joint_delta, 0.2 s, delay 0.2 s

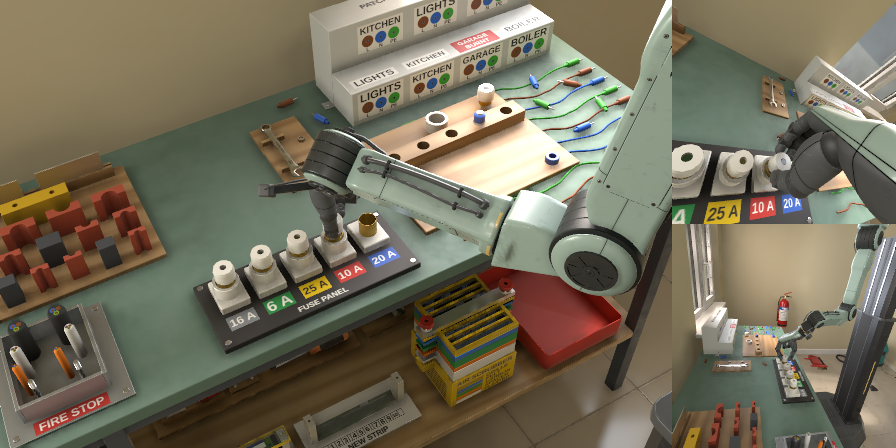R joints -34 1 95 -33 -79 64, 521 176 90, 0 0 -100, 88 -48 0, 25, tips 20 33 148, 31 77 150, 8 77 149, -14 51 67. Torso joints 832. Base. Camera -283 536 975, 64 -29 -71, -47 -88 -6

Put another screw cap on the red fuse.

R471603373463301808485t501516496i499492498m501494498r500499501 B500500500
